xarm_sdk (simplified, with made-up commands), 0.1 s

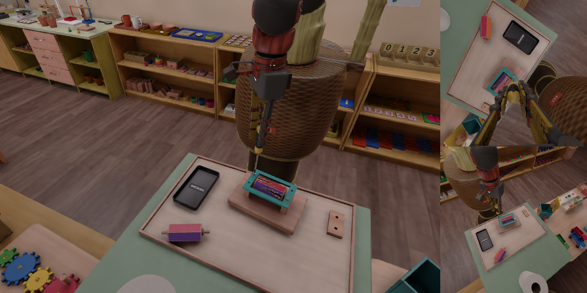R 381 32 938, 0 0 -100, -79 -62 0, 24. Camera 853 170 1312, -67 -36 -65, -47 88 0
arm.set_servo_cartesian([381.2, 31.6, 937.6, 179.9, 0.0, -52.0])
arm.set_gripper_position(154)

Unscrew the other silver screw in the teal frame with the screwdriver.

arm.set_servo_cartesian([382.0, 32.4, 937.8, 179.8, -0.1, -83.0])
arm.set_gripper_position(98)
